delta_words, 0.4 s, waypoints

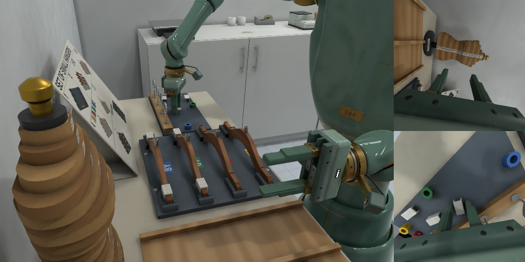R -73 463 1003, 0 100 0, -22 0 -98, 30. L 116 298 392, -96 0 -27, 0 -100 0, 52. Base. Camera 487, 0 49 87, 100 0 0

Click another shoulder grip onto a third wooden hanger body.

R up 1 tipaway 0 close 15 L right 0 tipaway 0 B500500500
